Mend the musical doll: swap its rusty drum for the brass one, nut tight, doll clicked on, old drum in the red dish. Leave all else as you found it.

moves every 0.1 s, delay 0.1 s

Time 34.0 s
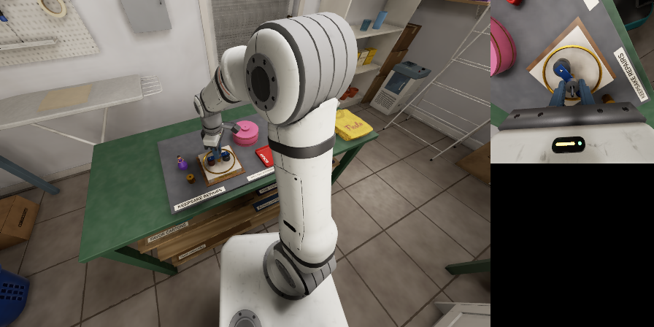C552 R473630367500600501486501401026e516522301

R500498500500483501500
R500498500500468500500
R500498500500454500500
R500498500499448500500
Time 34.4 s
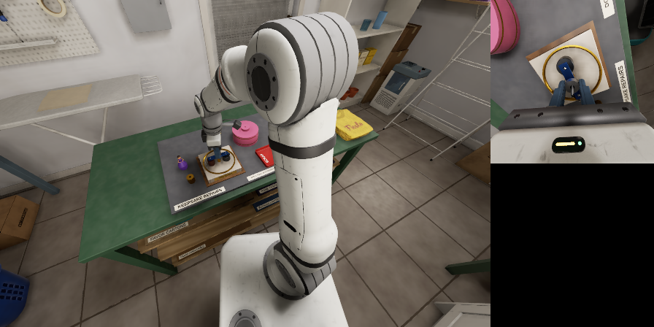C552 R473630367500600501529501404026e516522301

R500498500499447500500
R500498500500447500500
R500498500500447500500
R500499500500447501500
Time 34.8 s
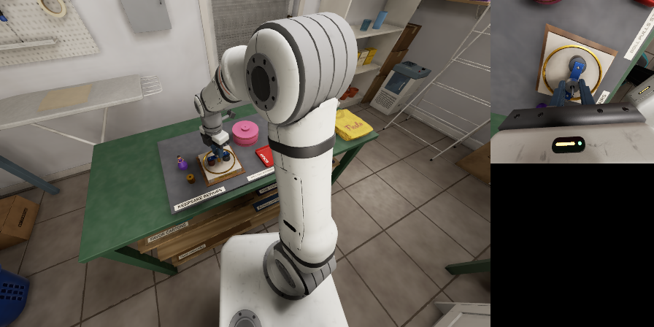C552 R473630367500600500587500451026e516522301

R500499500499446501500
R501499499499446500500
R501499499500450500500
R501499499500468501500
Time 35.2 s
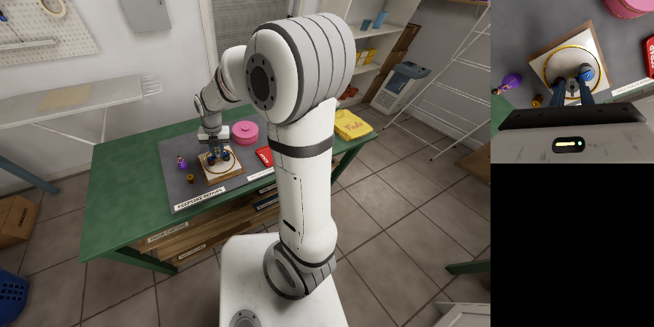C552 R473630367500600500597500525026e516522301

hold
R501499499500498500500
hold
hold
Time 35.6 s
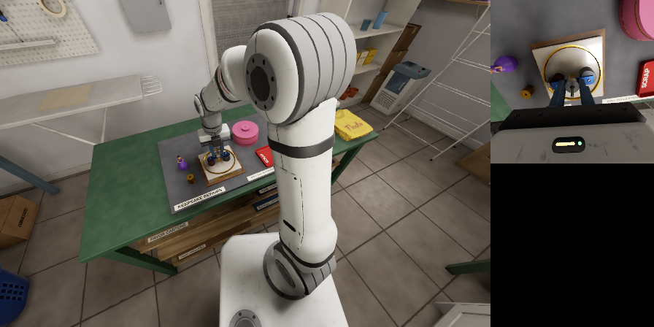C552 R473630367500600500593500536026e516522301

R500500500500500500500
hold
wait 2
R500500500500500500510
R500500500500500500509
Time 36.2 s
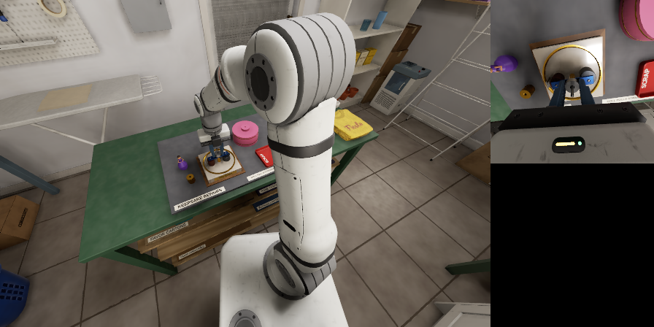C552 R473630367500600500593500536026e516522302

hold
hold
R500499499500501500500
R501499499500507500500
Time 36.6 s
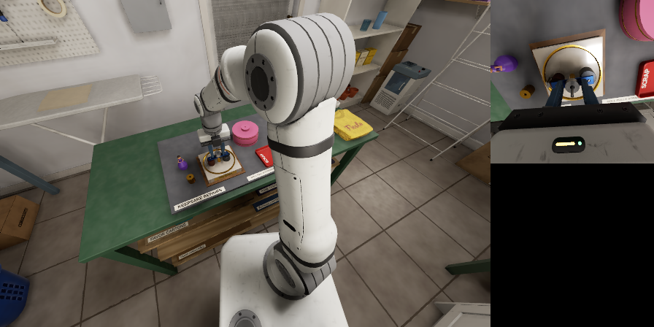C552 R473630367500600500593500536035e516522302

R501500500500515500500
R501500500500531500500
R500500500500545500500
R500500500500553500500
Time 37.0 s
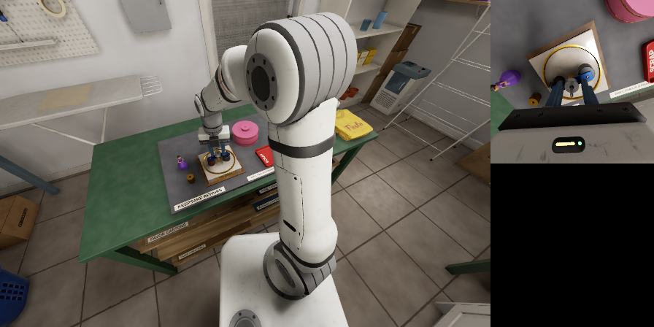C552 R473630367499600500600501495035e516522301

R500500500500555499500
R500500500500555499500
R500500500500555500500
R500500500500556500500
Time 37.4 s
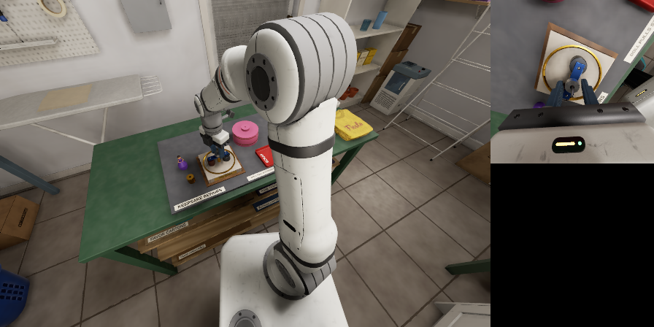C552 R473630367500600500566500425035e516522301

R500500500500556500500
R500500500500555499500
R500499499500555499500
R500499500500556500500
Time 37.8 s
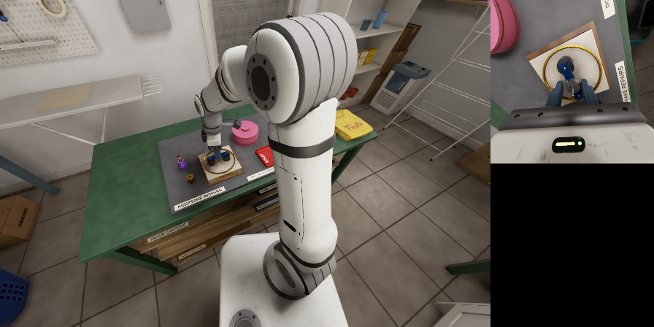C552 R473630367500600500492500400035e516522301

R500500500500556500500
R501500500500555500500
R500500500500555499500
R500500500500555499500
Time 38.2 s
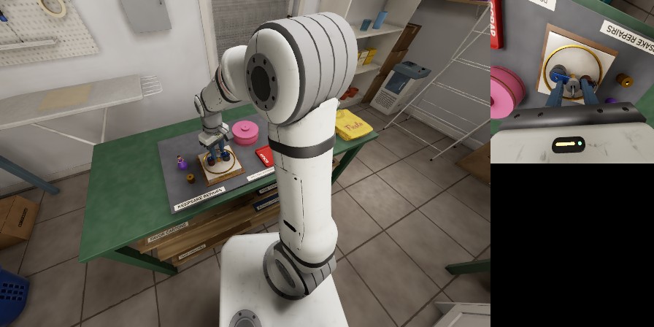C552 R473630367500600500422500437035e516522301

R500500500500555500500
R500500500500556500500
R500499499500556500500
R500500500500555500500
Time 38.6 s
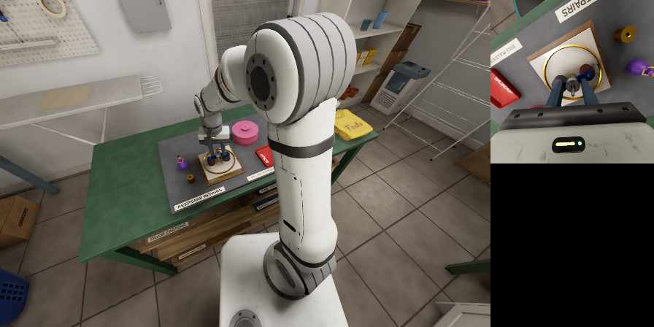C552 R473630367500600500401500512035e516522302

R500500500500555500500
R500500500500556499500
R500499500500556499500
R500499500500555500500
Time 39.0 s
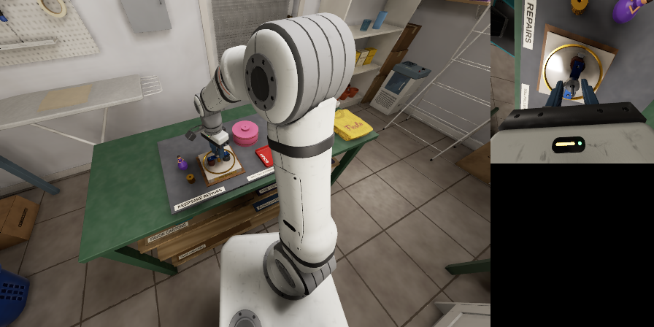C552 R473630367501600500440501580035e516522302

R500500500501555500500
R500500500501555499500
R500500500500555499500
R500500500500556500500
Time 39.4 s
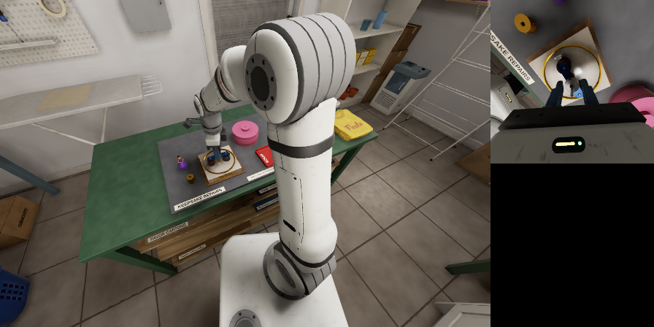C552 R473630367501600500515500599035e516522302

R500500500500554500500
R500499499500537500500
R500500500500516500500
R500500500
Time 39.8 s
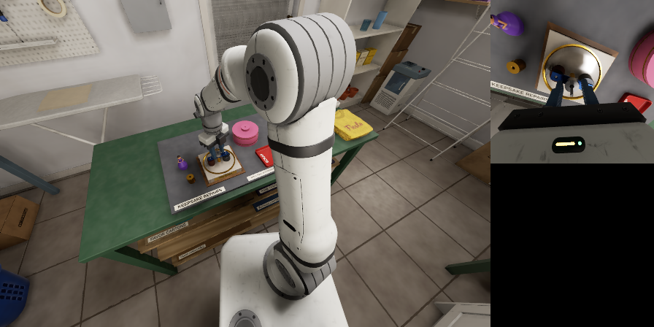C552 R473630367500600499564501577035e516522302

R500500500500500500487
hold
hold
hold
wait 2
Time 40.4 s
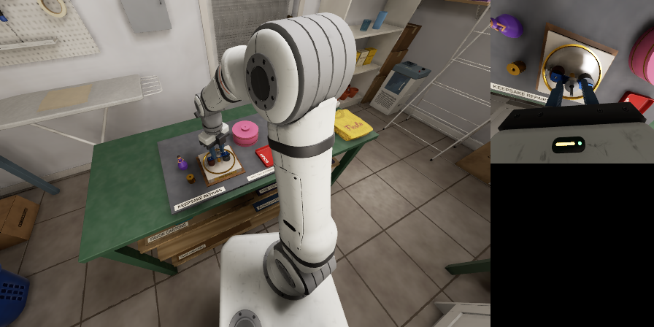C552 R473630367500600499564501577029e516522302

hold
hold
R500500501500500500494
R500499501500494500500
R500498501500485500500
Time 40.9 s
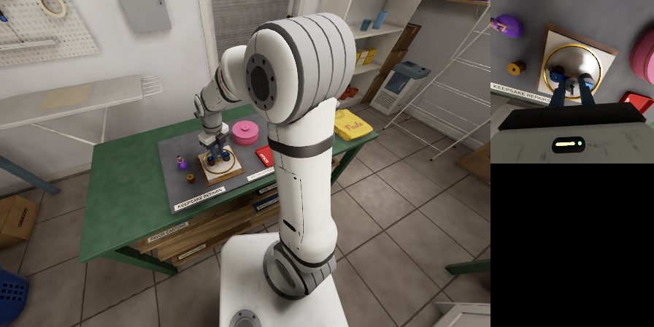C552 R473630367500600499562501579026e516522302

R500498501500470500500
R500498500500455500500
R500498500500446501500
R500498500500444501500
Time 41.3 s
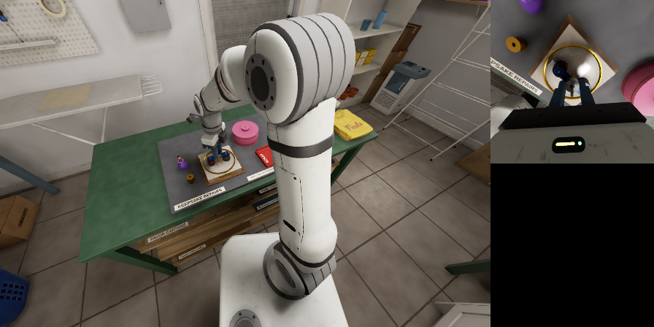C552 R473630367500600499509501600026e516522302

R500498500500445501500
R500498500500445500500
R500498500500445500500
R500498500500445501500
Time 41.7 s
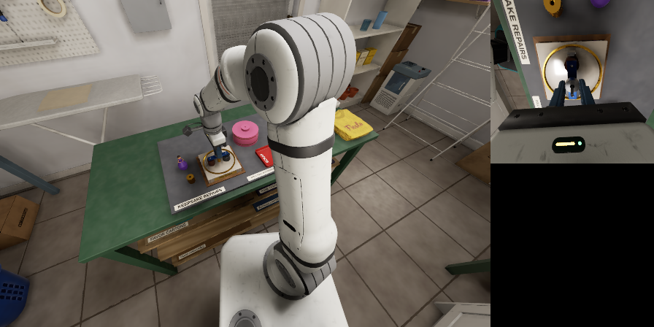C552 R473630367501600500435500576026e516522301

R500498500500444501500
R501498500500444500500
R501499500500445500500
R501499500500445500500
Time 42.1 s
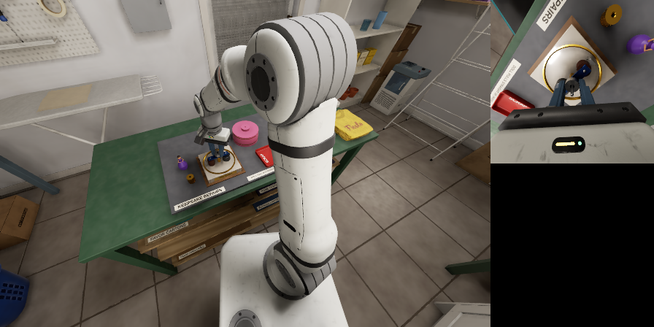C552 R473630367500600500400500505026e516522301

R501499500500445500500
R501499500500444500500
R501499500500444500500
R501499500500445500500
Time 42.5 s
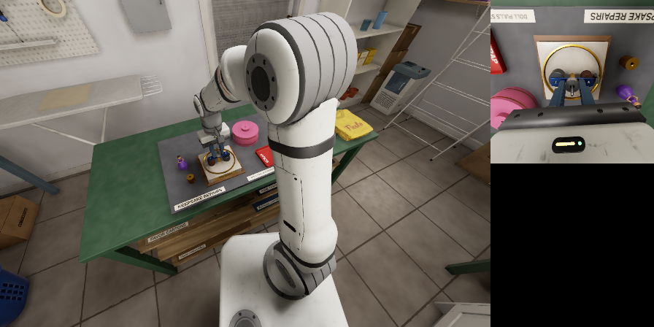C552 R473630367500600501427501432026e516522301

R501499500500445500500
R501499500499444500500
R501499500499444500500
R501499500500445500500
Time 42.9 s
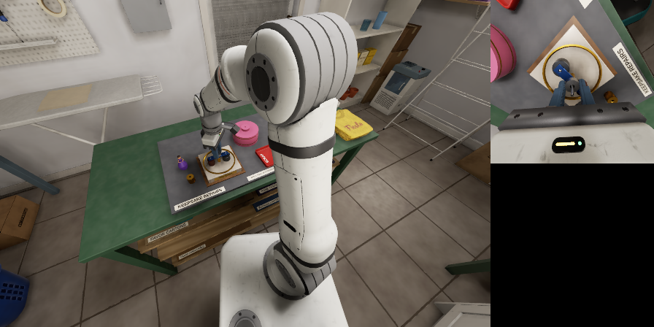C552 R473630367500600500498500400026e516522301

R501499500500445500500
R501499500500445500500
R501499500500444501500
R501499501500444501500
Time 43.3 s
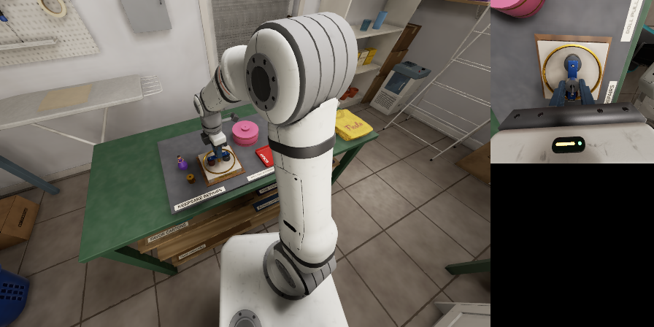C552 R473630367500600500571500429026e516522301

R501499501500445500500
R501499501500445500500
R501499501500444500500
R501499501500446500500
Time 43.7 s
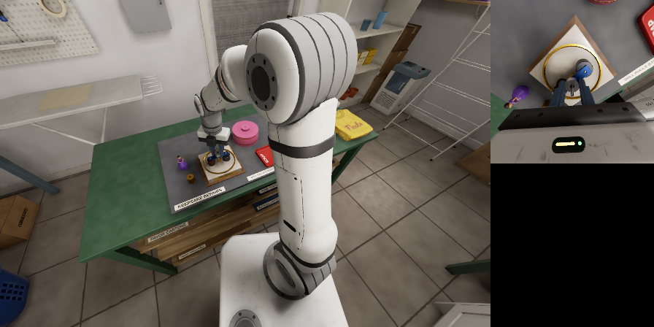C552 R473630367500600499600500502026e516522302

R501499501500463500500
R501499501500484501500
hold
hold
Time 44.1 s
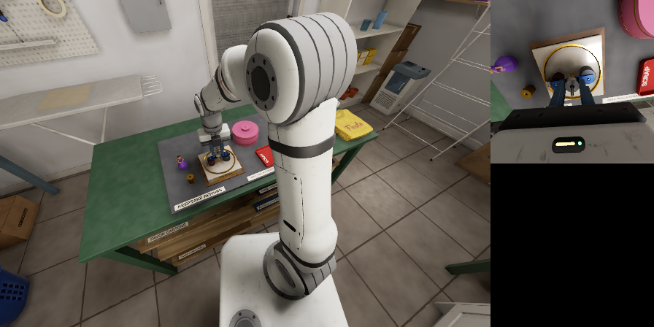C552 R473630367500600499594501535026e516522302

R500500500500500500500
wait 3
R500500500500500500510
R500500500500500500509
hold
hold
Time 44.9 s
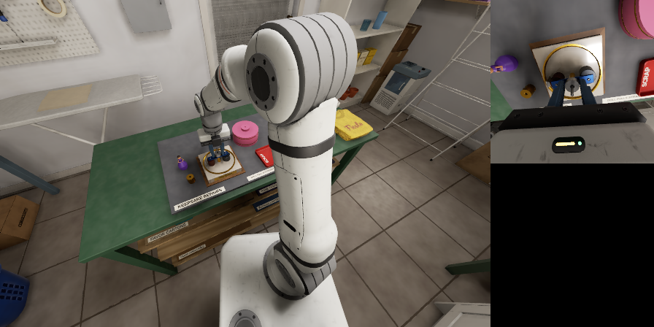C552 R473630367500600499594501535035e516522301

hold
R500500500500505500500
R501500500500513500500
R501500500501527500500
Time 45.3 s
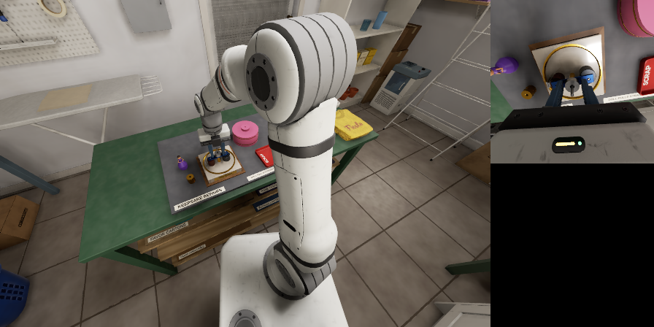C552 R473630367499600499596501527035e516522302

R500500500501542499500
R500499500500552499500
R500500500500555500500
R500500500500556500500
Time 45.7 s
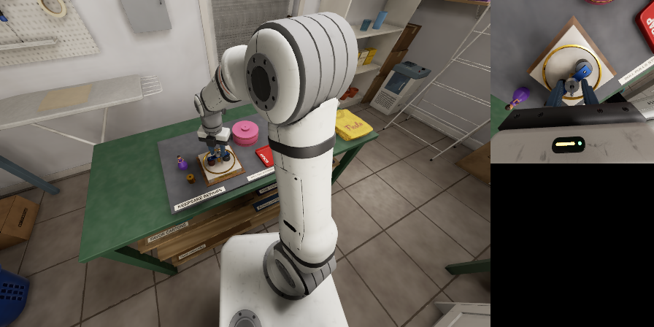C552 R473630367500600500592500460035e517522301

R500500500500555500500
R500500500500555500500
R500500500500555500500
R500499500500556499500
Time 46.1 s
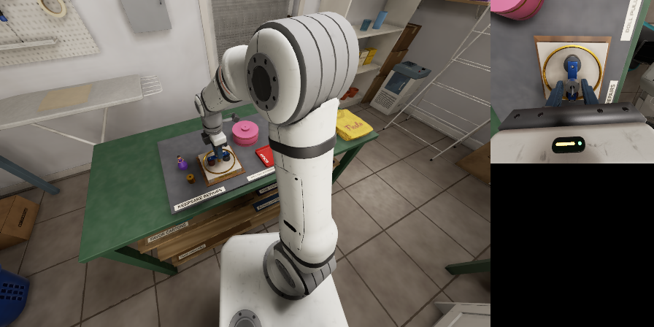C552 R473630367499600501535501406035e517522301

R500499500500556499500
R500500500500555500500
R500500500500555500500
R500500500500555500500
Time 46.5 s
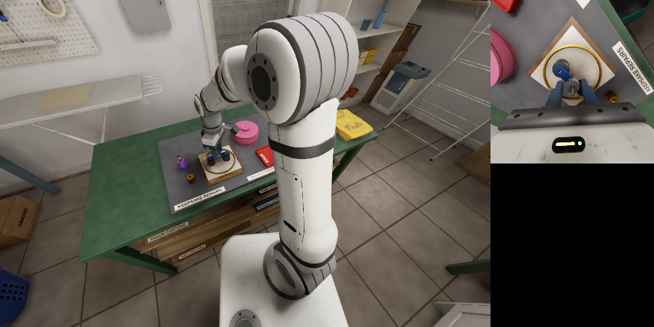C552 R473630367500600501456501410035e516522301

R500500500500555500500
R500500499500556500500
R500500500500556500500
R500500500500555499500
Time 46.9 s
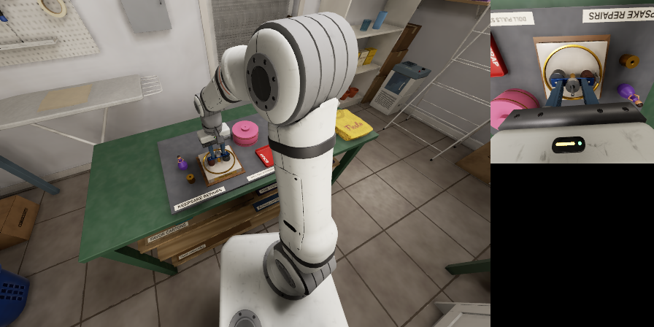C552 R473630367500600501405500469035e516522301

R501499500500555499500
R500499500500555500500
R500500500500555500500
R500500500500556500500
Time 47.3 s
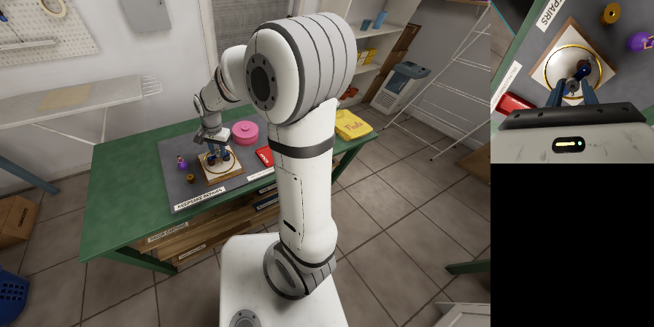C552 R473630367501600500411501546035e516522302

R500500500500556500500
R500499500501555500500
R500500500500555499500
R500500500500555500500
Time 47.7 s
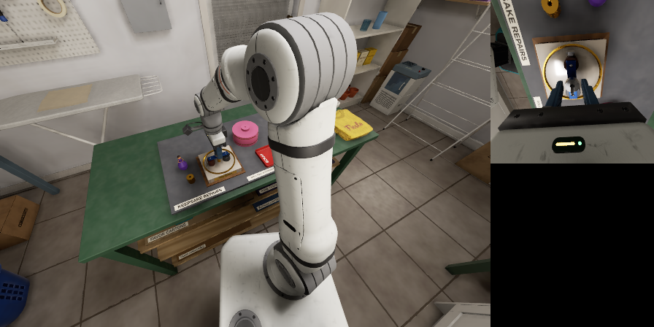C552 R473630367500600500472501596035e516522302

R500500500500556500500
R500499499500556500500
R500500500500555499500
R500500500500541499500
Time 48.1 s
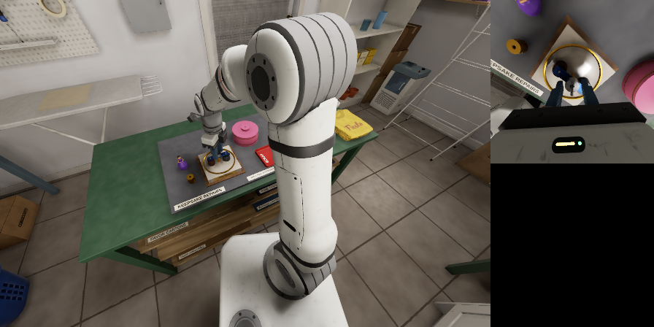C552 R473630367500600499550501587035e516522302

R500500500500520500500
hold
R500500500501500500487
hold
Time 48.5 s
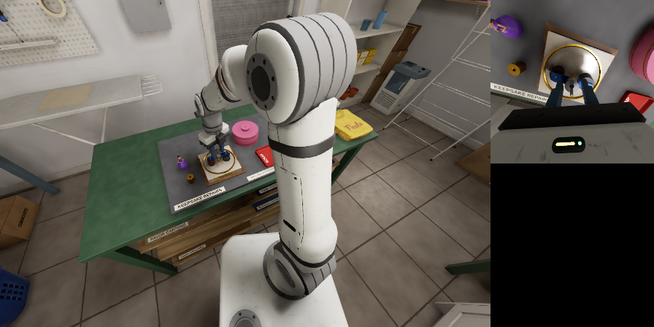C552 R473630367500600500565501576035e516522301

hold
hold
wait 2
R501500500500500500494
R501499500500495500500
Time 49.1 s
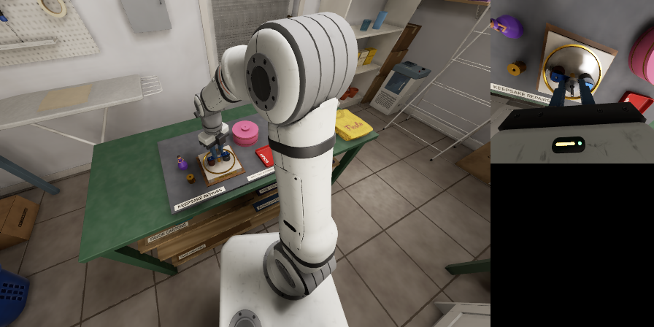C552 R473630367500600500564500577026e516522301

R501498500500487500500
R501498500500473500500
R501498500500458500500
R501498500500448500500
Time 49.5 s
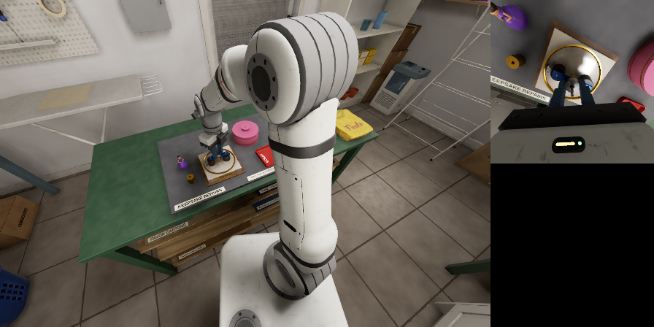C552 R473630367500600500541500591026e517522301

R501498500500444500500
R501498500499444500500
R501498500499444500500
R501498500500444500500
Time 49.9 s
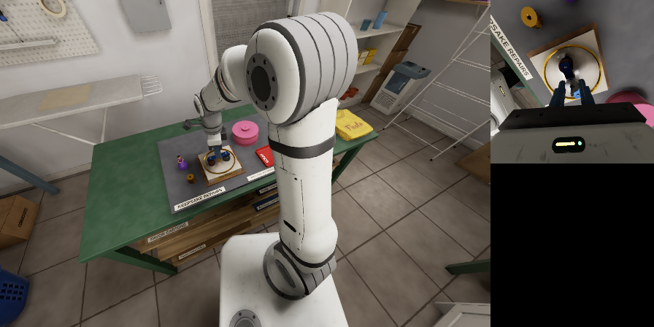C552 R473630367500600500464500593026e516522301

R501498500500444500500
R501498500500444500500
R501498500500444500500
R501498500500444500500
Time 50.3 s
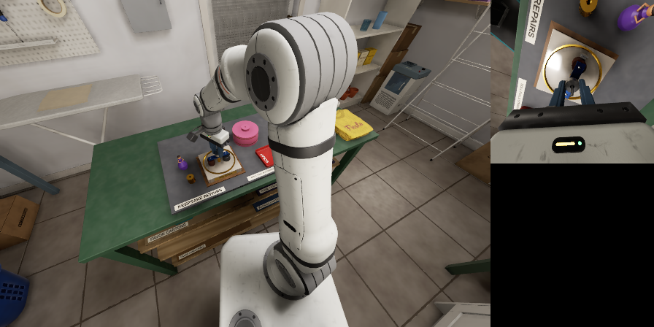C552 R473630367500600500408500539026e516522301

R501498500499444500500
R501499500499443500500
R501499500500443500500
R501499500500444501500
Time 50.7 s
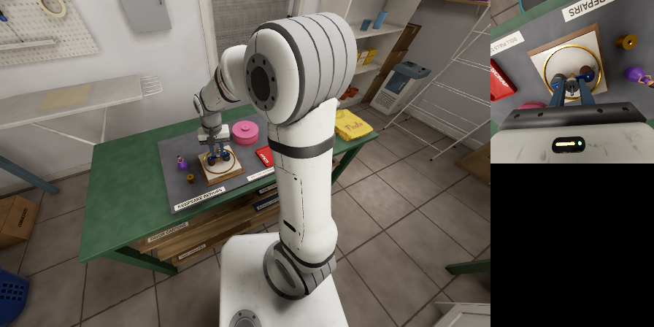C552 R473630367501600500408501461026e516522301

R501499500500444501500
R501499500500444500500
R501499500500444500500
R501499500500444500500
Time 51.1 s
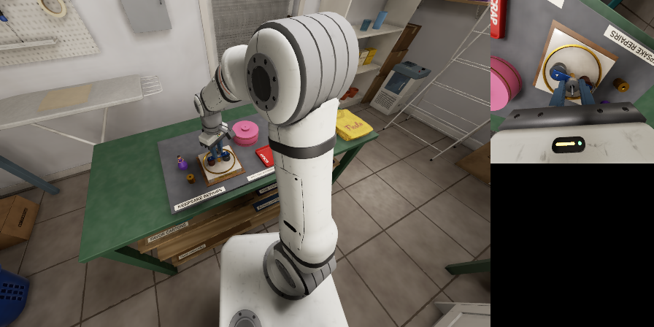C552 R473629367500600501464500407026e517522301

R501499500500444500500
R501499500500444500500
R501499500500444500500
R501499500500444500500
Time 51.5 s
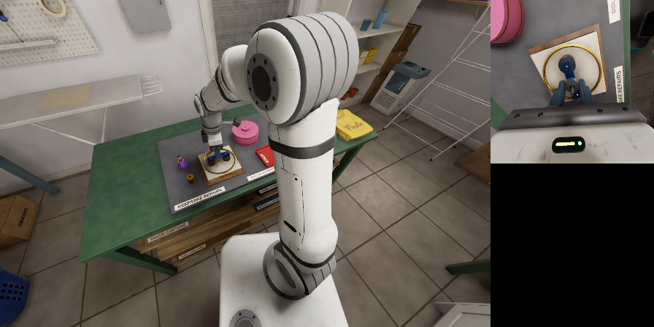C552 R473629367500600500542500409026e517522301

R501499500500444500500
R501499500500444500500
R501499500500444500500
R501499500499444500500
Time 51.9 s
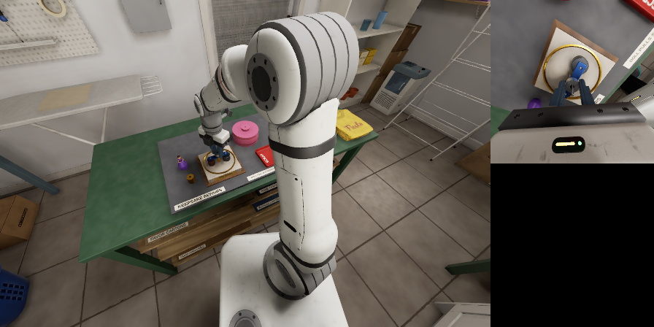C552 R473629367500600500594500467026e517522301

R501499500499444500500
R501499500500457501500
R501499500500479501500
hold
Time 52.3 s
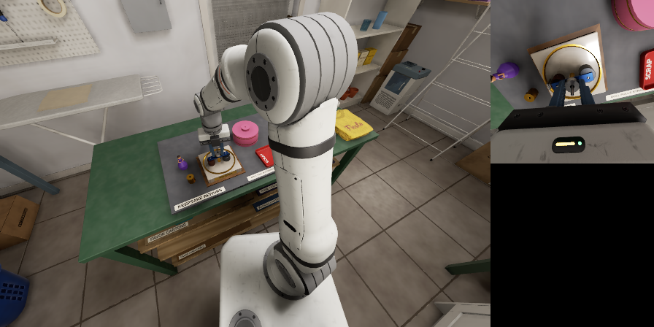C552 R473629367500600500594500533026e517522301

hold
R501499500500500500510
R501499500500500500509
hold
hold
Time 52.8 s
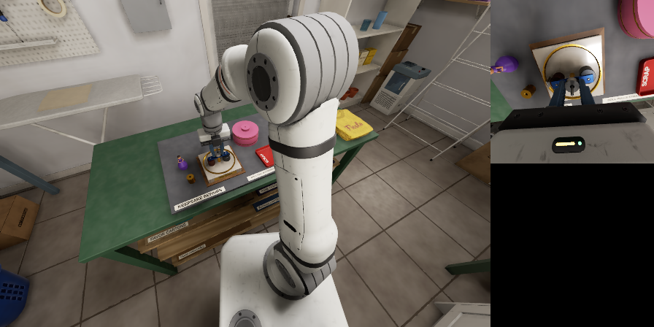C552 R473629367500600500594500534032e517522301

R499500500500502500500
R499500500500508500500
R500500500500518500500
R500500500500535500500
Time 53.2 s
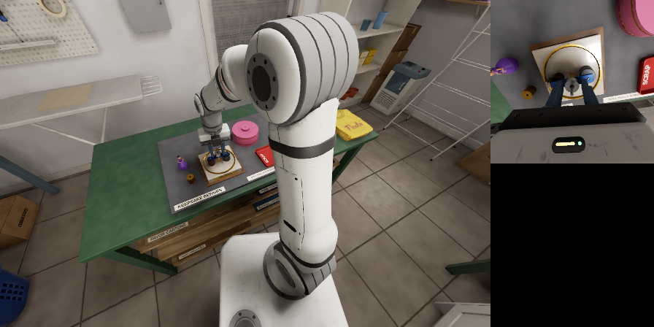C552 R473629367500600500596501527035e517522301

R500500500500548499500
R500500500500554499500
R500500500500555500500
R500500500500555500500
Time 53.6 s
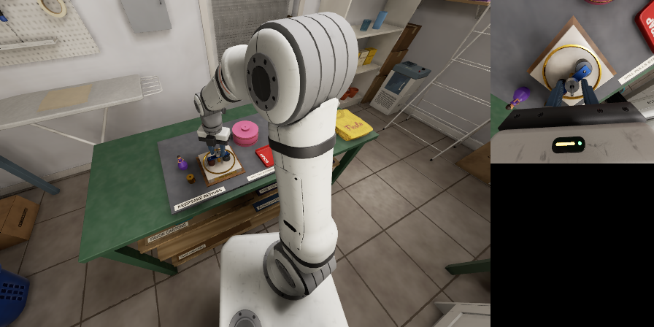C552 R473629367500600500591500460035e517522301

R500500500500555499500
R500500500500555499500
R500500500500556500500
R501499500500556500500
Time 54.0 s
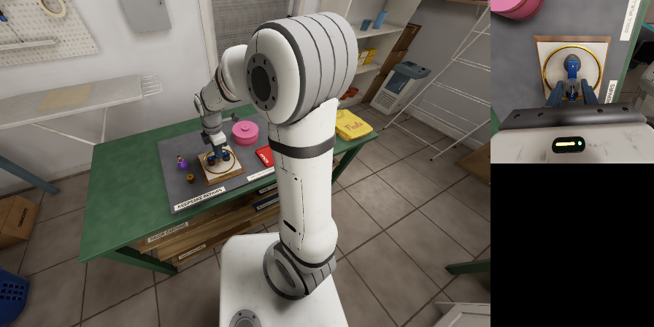C552 R473629367500600500535500406035e517522301

R500500500500555499500
R500500500500555499500
R500500500500555500500
R500499500500555500500
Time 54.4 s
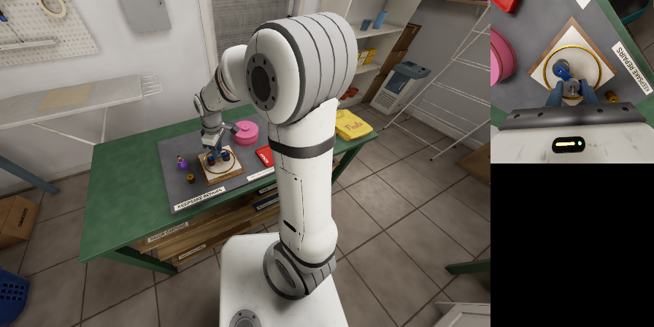C552 R473629367500600500457500410035e517522301

R500500500500555500500
R500500500500555499500
R500500500500556499500
R500500500500556500500
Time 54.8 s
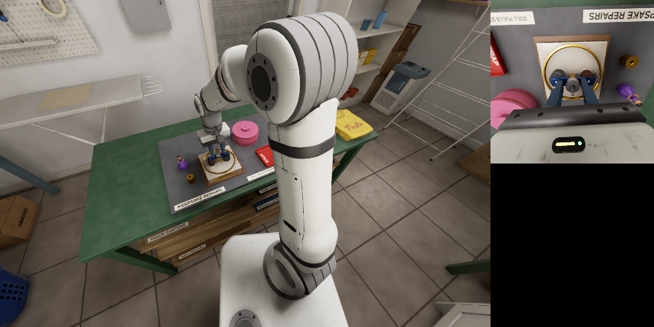C552 R473629367501600500405500468035e516522301

R500500500501555500500
R500499499500555500500
R500499499500555500500
R500500500500555500500
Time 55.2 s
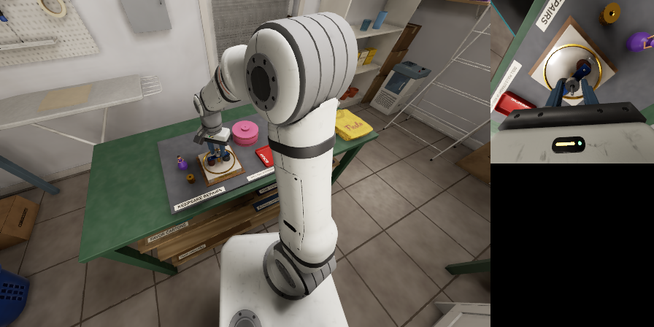C552 R473629367500600500411500546035e516522301

R500500500500555499500
R500500500500556499500
R500500500500556500500
R500500500500555500500
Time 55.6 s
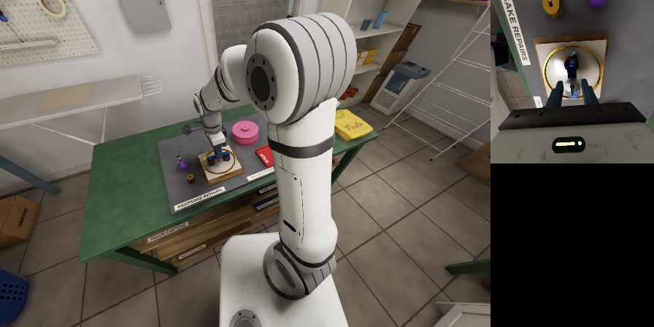C552 R473629367501600500472501596035e516522301

R500500500500555500500
R500500500500555499500
R500500500500550499500
R500499500501531500500
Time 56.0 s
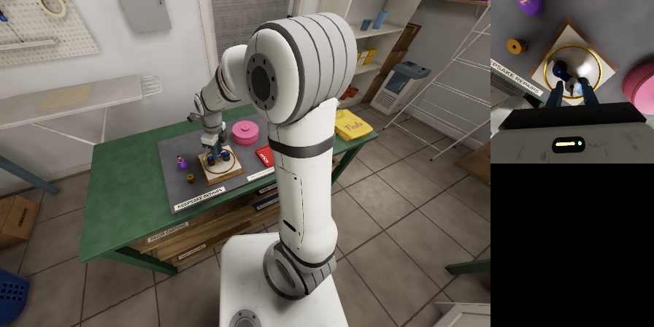C552 R473629367500600499549501587035e516522302

hold
hold
R500500500500500500487
hold
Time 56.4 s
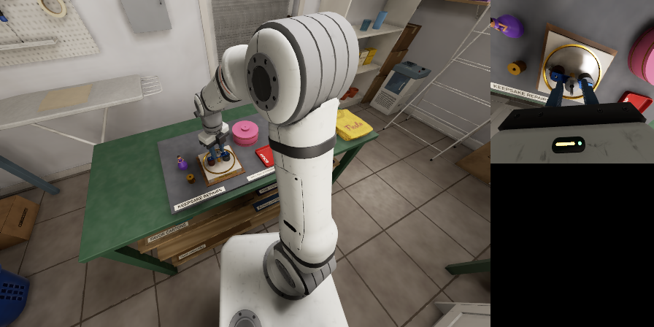C552 R473629367500600500564500577035e517522301

hold
hold
R501500500500498500500
R501499500500491500494
